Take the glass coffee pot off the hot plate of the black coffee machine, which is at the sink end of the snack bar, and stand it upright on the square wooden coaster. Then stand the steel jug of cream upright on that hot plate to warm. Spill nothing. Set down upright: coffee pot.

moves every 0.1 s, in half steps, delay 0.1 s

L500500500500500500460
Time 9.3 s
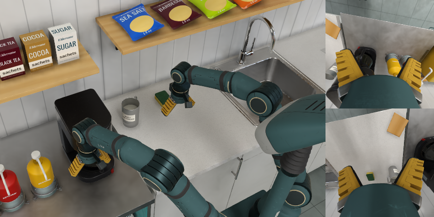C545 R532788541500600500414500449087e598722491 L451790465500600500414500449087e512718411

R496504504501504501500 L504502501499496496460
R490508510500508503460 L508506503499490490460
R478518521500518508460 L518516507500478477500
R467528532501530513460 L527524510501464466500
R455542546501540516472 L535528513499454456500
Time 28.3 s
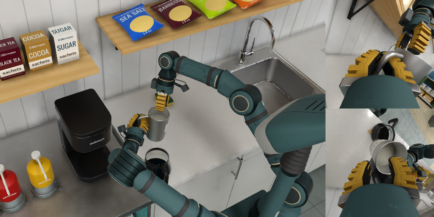C545 R516782543490593465474463411041e589740510 L493797535523475594588465469000e486746433

R572470525500500500540 L485502467499492496500
R588480531500500500536 L480504453499490496500
R598486536 L472504436500486494500
R600488537 L462506423499482493500
R597488534 L458508416499482493500
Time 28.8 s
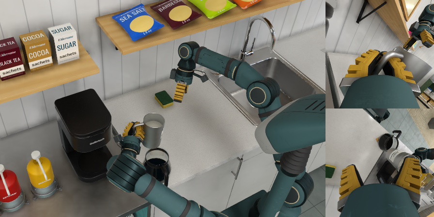C545 R539777552489593465474463411084e606731511 L486799520512475596590462479000e486742424

R590488533 L459510414499482493500
R569490525 L459514417500480494500
R544494516 L454518420500476494500
R518498505 L452526427500474494500
L450536434500470494500
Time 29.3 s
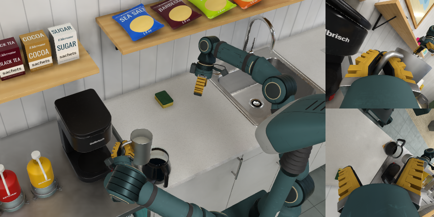C545 R555775557489593465474463411087e616727511 L475803499492476597591459498000e487740413

L449546444501468496500
L447552454503466497500
R499500501 L447558462503464497500
L450564468500464497500
L455564476500466497500
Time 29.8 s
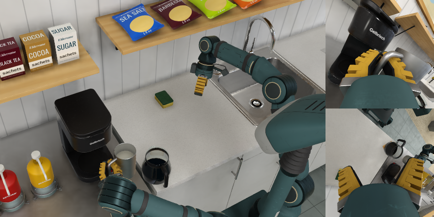C545 R554775557490593465474464411087e616727511 L461818486462475589587458526000e479752411

L458562482503466497500
L463558488503470497500
L472548494501476499500
R501500499 L480530497501484499500
L490516498503490497500
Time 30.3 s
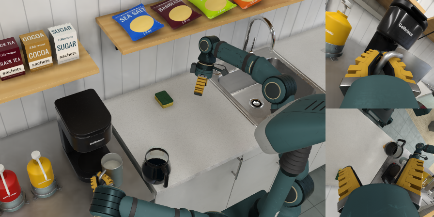C545 R554775557490593465474464411087e616727511 L452832483441475577578459546000e472766414

hold
L500500500
hold
hold
hold
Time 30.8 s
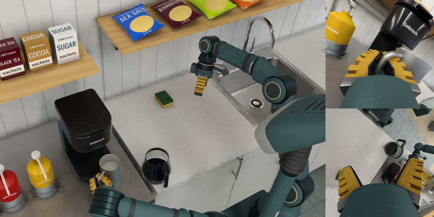C545 R555775557490593465474464411087e616727511 L452833483440475576577458548000e472768414

hold
L500496500
L500494500
hold
hold
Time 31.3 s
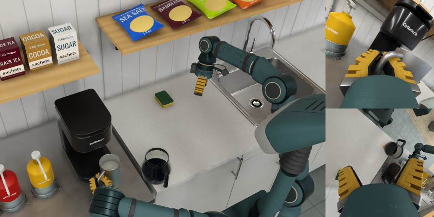C545 R555775557490593465474464411087e616727511 L451833483440475576577458547000e472767414

hold
L494498508
L486500517
L474500531503500497500
L464500543504502496500
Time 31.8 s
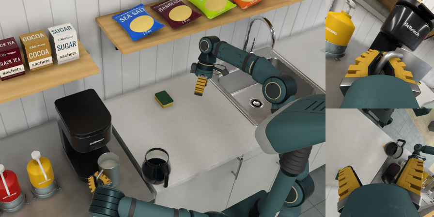C545 R555775557490593465474464411087e616727511 L448833487440474576577458547000e472768416

L457498550
L454500553503500497500
L455500557503500497500
L455498557
L456498556
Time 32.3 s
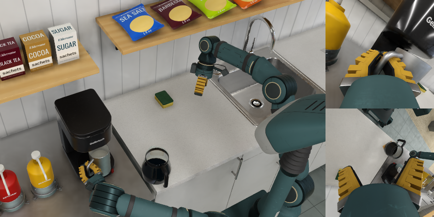C545 R555775557490593465474464411087e616727511 L436834501440473575577456546000e471773423

L459498553
L465500545
L474500536
L484502524
L493502513
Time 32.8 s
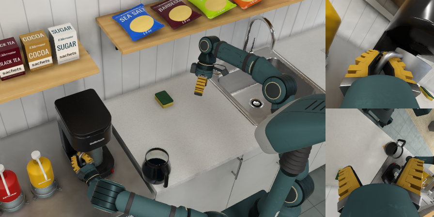C545 R555775557490593465474464411087e616727511 L428834512440473576577456546000e471778429

L499504504
L500506500
L500506497
L500510497
L500510497491498503500e503496509
